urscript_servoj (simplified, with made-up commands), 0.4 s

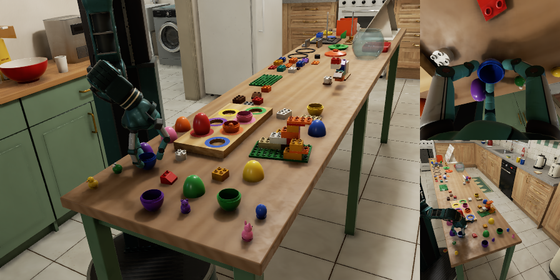R joints -9 -8 118 41 -104 105, 316 109 34, 0 0 -100, 12 -99 0, 48, tips 0 -31 153, 30 17 153, -27 16 153. Torso joints 766. Base. Camera 1240 278 487, -91 1 -41, 4 100 -8
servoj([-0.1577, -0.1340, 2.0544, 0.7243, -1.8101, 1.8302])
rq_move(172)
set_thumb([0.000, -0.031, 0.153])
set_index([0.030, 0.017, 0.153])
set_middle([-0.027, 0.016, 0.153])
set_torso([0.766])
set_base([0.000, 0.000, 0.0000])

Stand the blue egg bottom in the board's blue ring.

servoj([-0.3001, -0.0881, 2.1611, 0.7367, -1.8999, 1.9675])
rq_move(202)
set_thumb([0.000, -0.021, 0.149])
set_index([0.017, 0.009, 0.148])
set_middle([-0.014, 0.008, 0.147])
